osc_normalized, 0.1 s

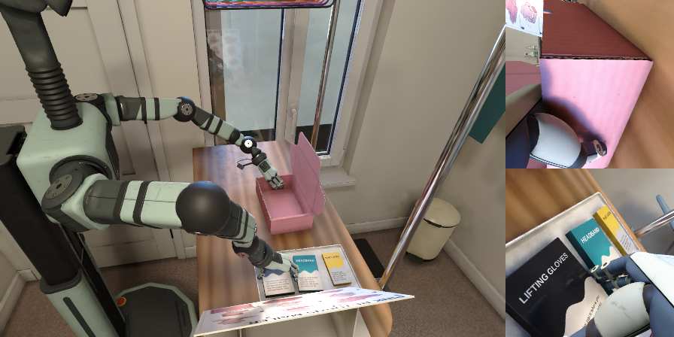R 502 -306 882, -1 0 -100, 98 -21 -1, 81, tips 12 -12 103, 17 86 105, 3 90 105, -11 91 102. L 672 65 885, 56 -14 -82, 7 99 -13, 4, tips 7 -30 104, 18 -46 104, 4 -48 104, -10 -50 102. Base. Camera 246 -748 1661, 29 74 -60, 93 -36 1

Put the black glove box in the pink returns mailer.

[0.004, -0.005, -0.014, 0.000, 0.000, 0.000, -1.00, 0.000, 0.000, 0.000, 0.000, 0.000, 0.000, 0.000, 0.000, 0.000, 0.000, 0.000, 0.000, 0.000, 0.000, 0.000, 0.000, 0.000, 0.000, 0.99, 0.000, 0.000, 0.000, 0.000, 0.000, 0.000, 0.000, 0.000, 0.000, 0.000, 0.000, 0.000, 0.000, 0.000, 0.000]
